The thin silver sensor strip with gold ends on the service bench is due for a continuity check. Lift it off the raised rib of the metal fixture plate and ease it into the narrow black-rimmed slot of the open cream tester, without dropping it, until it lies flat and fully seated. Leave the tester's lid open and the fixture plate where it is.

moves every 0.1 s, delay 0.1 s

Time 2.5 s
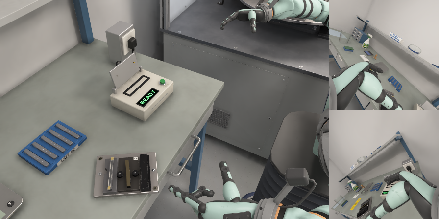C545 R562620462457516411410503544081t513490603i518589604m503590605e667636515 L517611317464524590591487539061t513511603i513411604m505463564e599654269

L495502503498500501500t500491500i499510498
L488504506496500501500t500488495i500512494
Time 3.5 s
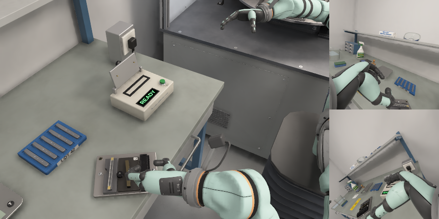C545 R562620462457517411410503544081t513490603i518589604m503590605e668635515 L490625335462556574592514537011t514479591i515446592m505463563e573647269

L483516525482500505500t501495500i501504500
L484517524482501505500t500497500i500501500
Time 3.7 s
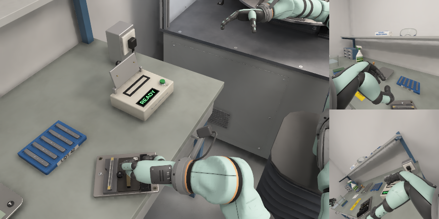C545 R562620462457517411410503544081t513490603i518589604m503590605e668635515 L486629341460564566591522534007t515475591i515448592m505463563e567643270

L485517524482501505500t500499498i501508497m500500499e473485508
L487518524482500505500t500501500i500501500m501500500
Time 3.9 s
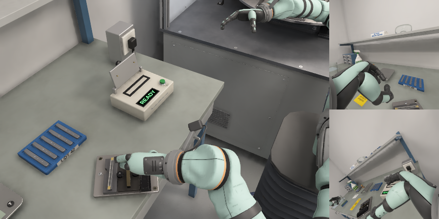C545 R562620462457517411410503544081t513490603i518589604m503590605e667635515 L482634346458571557591530530004t515474591i515450591m505463562e561640272

L487519524483501504500t500497500
L486519523483501504500t501494498i501504498m500500499
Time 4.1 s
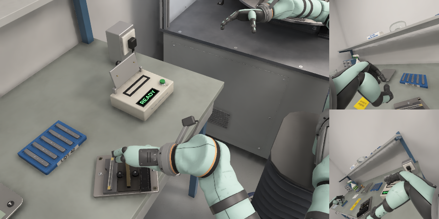C545 R562620462457517411410503544081t513490603i518589604m503590605e667636515 L479639351456576547590536525004t515474591i515451591m506463562e555636274

L484521522482501505500t501487493i502512493m500500497
L482524522482501505500t500499500i500501500m499500500e470497521
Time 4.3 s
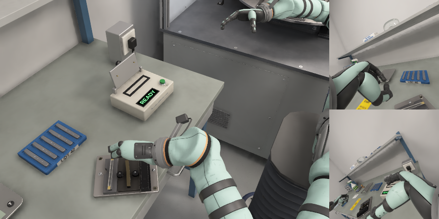C545 R562620462457517411410503544081t513490603i518589604m503590605e668635515 L475644356453581536588543519000t515468588i517456589m505463561e549632278

L480526522484501504500i498494503m500500501e471515527
L481525521486501503500i498493504
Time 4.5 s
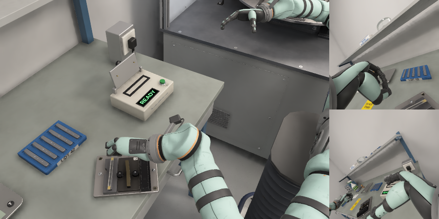C545 R562620462457517411410503544081t513490603i518589604m503590605e668635515 L470650360451583526587547513000t515469589i516454590m505463562e543634283

L484523519489501503500i499496501m500500501
R502499499 L488520515493501502500
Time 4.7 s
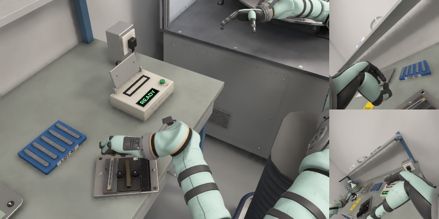C545 R562620462457517411410503544081t513490603i518589604m503590605e668635515 L466655364449584519586550509001t515470590i515451592m505463562e538640289

L491515511496501502500
L495510507498500501500
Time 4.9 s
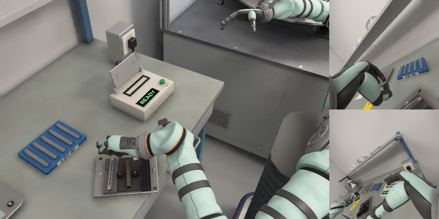C545 R562620462457517411410503544081t513490603i518589604m503590605e668635515 L464659366448584516585552506001t515471590i515450591m505463562e537643292

L497506503
L499503502
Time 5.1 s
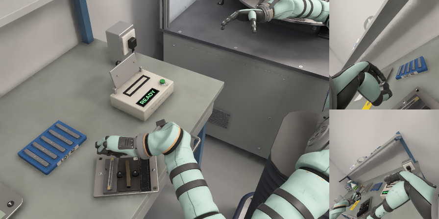C545 R562620462457517411410503544081t513490603i518589604m503590605e668635515 L463661367448584515586551506001t515471590i515450591m505463562e536645294

L500501501
hold
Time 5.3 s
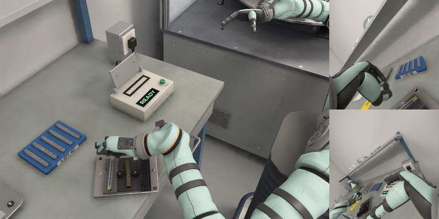C545 R562620462457516411410503544081t513490603i518589604m503590605e668635515 L463662368448584516586551506001t515471590i515450591m505463562e536645294

hold
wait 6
L502497499
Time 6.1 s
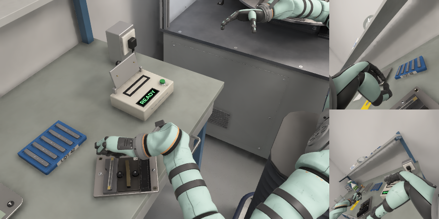C545 R562620462457516411410503544081t513490603i518589604m503590605e668635515 L463662368448584516586551506001t515471590i515450591m505463562e536645294

hold
hold
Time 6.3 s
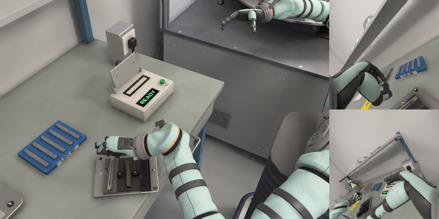C545 R562620462457516411410503544081t513490603i518589604m503590605e668635515 L463661368448584516586551506001t515471590i515450591m505463562e536645294

hold
L502502499499500498500
L503506497498500494500
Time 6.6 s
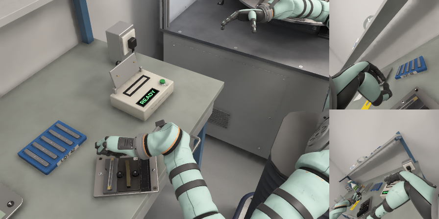C545 R562620462457516411410503544081t513490603i518589604m503590605e668635515 L463662367449584515586551506001t515471590i515450591m505463562e536645294

L503510496497499489500
L502512496496498485500
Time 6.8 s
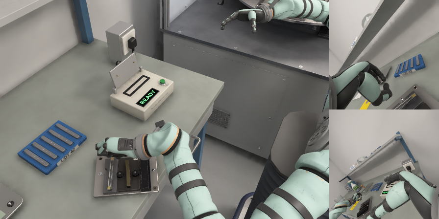C545 R562620462457516411410503544081t513490603i518589604m503590605e668635515 L463664367454588514589546505001t515471590i515450591m505463562e536644294

L502512497496498483500e491493508
L502511497496498483500
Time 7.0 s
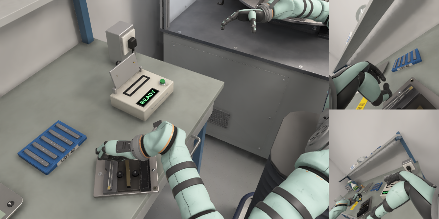C545 R562620462457516411410503544081t513490603i518589604m503590605e668635515 L464667366465593510593535506001t515471590i515450591m505463562e534643296

L501511497495498483500
L501511498495498483500
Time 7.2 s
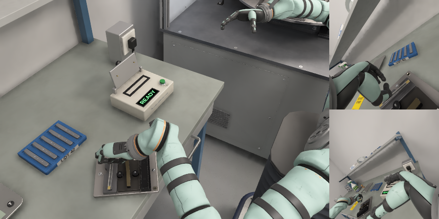C545 R562620462457516411410503544081t513490603i518589604m503590605e668635515 L465670365477597506597523506001t515471590i515450591m505463562e532642298

L501511499496499486500
L501511499497499489500
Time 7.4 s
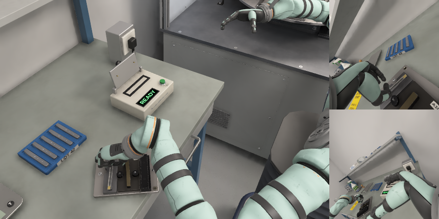C545 R562620462457516411410503544081t513490603i518589604m503590605e668635515 L465673365489599503599511507001t515471590i515450591m505463562e530642301

L501508499498499494500
L501505499
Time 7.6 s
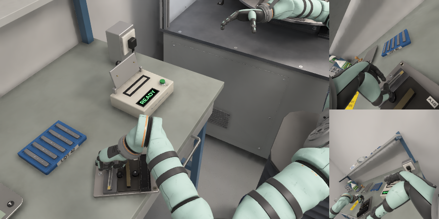C545 R562620462457516411410503544081t513490603i518589604m503590605e668635515 L465676365496600500600504507001t515471590i515450591m505463562e529643302

L501502499500500499500
L501501499
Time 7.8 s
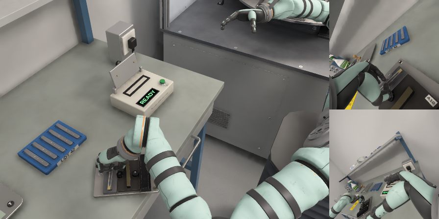C545 R562620462457516411410503544081t513490603i518589604m503590605e668635515 L465677364497600500600503508001t515471590i515450591m505463562e529643302

hold
hold
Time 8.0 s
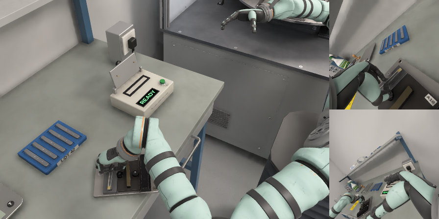C545 R562620462457516411410503544081t513490603i518589604m503590605e668635515 L465678364498600500600502507001t515471590i515450591m505463562e529643303

hold
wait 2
L500499501500500501500
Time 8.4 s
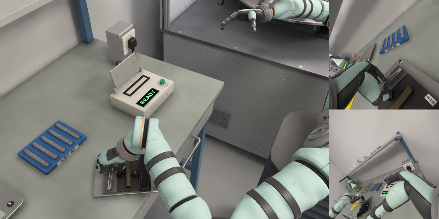C545 R562620462457516411410503544081t513490603i518589604m503590605e668635515 L465678364498600500600502507001t515471590i515450591m505463562e529643303

L498500501500499501500
L498500500
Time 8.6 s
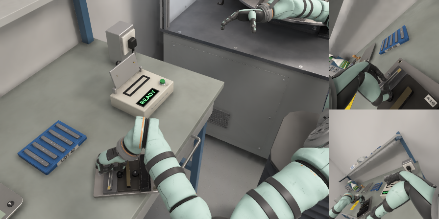C545 R562620462457516411410503544081t513490603i518589604m503590605e668635515 L465678365497600500600503508001t515471590i515450591m505463562e529643303

L499500500
L500500500
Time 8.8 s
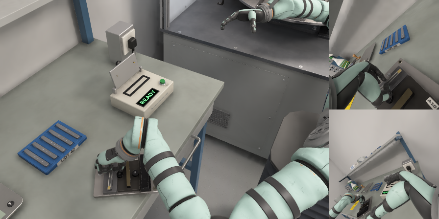C545 R562620462457516411410503544081t513490603i518589604m503590605e668635515 L464679365497600500600503508001t515471590i515450591m505463562e529644303

hold
L500499499
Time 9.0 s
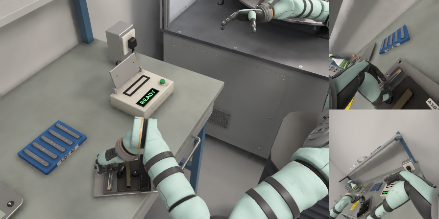C545 R562620462457516411410503544081t513490603i518589604m503590605e668635515 L464679365497600500600503508001t515471590i515450591m505463562e529644303

L499500499
hold
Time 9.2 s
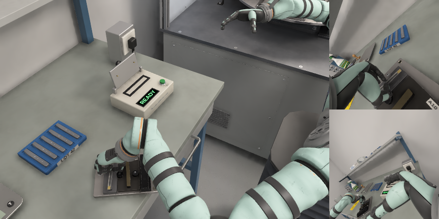C545 R562620462457516411410503544081t513490603i518589604m503590605e668635515 L464679365497600500600503508001t515471590i515450591m505463562e529644304

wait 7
L501499500
hold
hold
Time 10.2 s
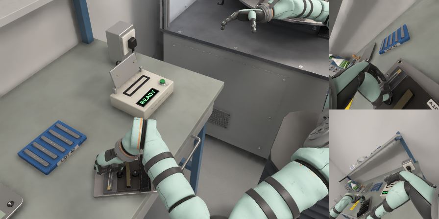C545 R562620462457516411410503544081t513490603i518589604m503590605e668635515 L464679365497600500600503508001t515471590i515450591m505463562e529644304

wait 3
L500499499
hold
hold
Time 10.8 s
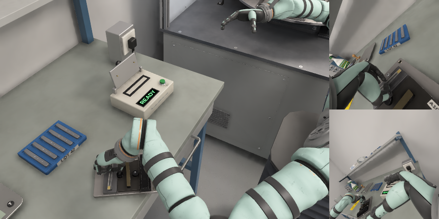C545 R562620462457516411410503544081t513490603i518589604m503590605e668635515 L463679365497600500600503508001t515470590i515450591m505463562e529644304

L501500500
Lt500501501
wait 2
Lt500502501
hold
Lt500502502
hold
